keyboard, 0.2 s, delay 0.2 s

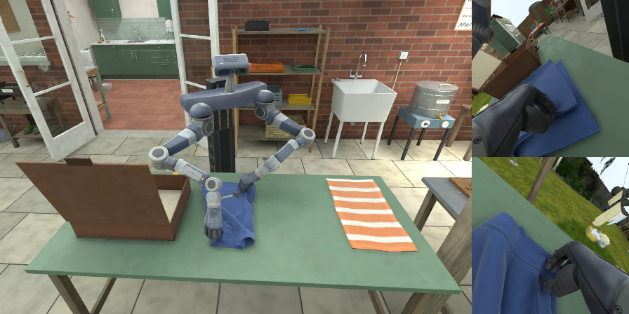R -99 924 824, 0 100 -2, -1 -2 -100, 17, tips 15 28 125, 21 60 125, 4 61 125, -13 55 122, -28 57 109. L 39 924 1157, -14 99 0, 99 14 -5, 0, tips 16 -46 121, 22 -57 125, 4 -55 124, -13 -53 122, -27 -55 109. Base. Camera 1744, -1 52 85, 100 2 0

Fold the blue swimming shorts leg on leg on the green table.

R> x3 L> d5 r1 w1 index 0 1 0
